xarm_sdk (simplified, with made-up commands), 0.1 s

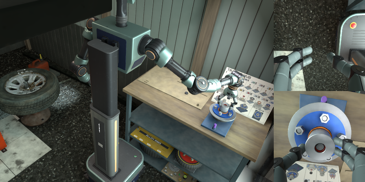R 436 -644 1013, -1 0 -100, -21 98 1, 53, tips 0 -35 145, 12 35 147, -12 36 147. L 105 330 660, -2 12 -99, -8 -99 -12, 30, tips 0 24 145, 12 -23 147, -12 -23 147. Base. Camera -916 -825 2028, 64 45 -62, 61 -79 6
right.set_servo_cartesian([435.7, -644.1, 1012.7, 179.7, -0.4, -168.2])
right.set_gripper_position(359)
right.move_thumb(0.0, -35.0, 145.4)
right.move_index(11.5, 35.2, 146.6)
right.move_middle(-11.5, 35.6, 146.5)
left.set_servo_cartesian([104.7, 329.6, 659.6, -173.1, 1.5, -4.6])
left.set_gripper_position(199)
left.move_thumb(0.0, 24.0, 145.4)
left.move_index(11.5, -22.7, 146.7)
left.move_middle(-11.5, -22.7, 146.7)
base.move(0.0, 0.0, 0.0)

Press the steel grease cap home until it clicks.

right.set_servo_cartesian([436.3, -644.4, 1016.0, 179.7, -0.3, -168.2])
right.set_gripper_position(258)
right.move_thumb(0.0, -17.9, 141.4)
right.move_index(11.5, 21.7, 144.6)
right.move_middle(-11.5, 21.0, 143.7)
left.set_servo_cartesian([104.6, 329.7, 659.5, -173.1, 1.5, -4.6])
left.set_gripper_position(200)
left.move_thumb(0.0, 24.3, 145.5)
left.move_index(11.5, -23.0, 146.8)
left.move_middle(-11.5, -23.0, 146.8)
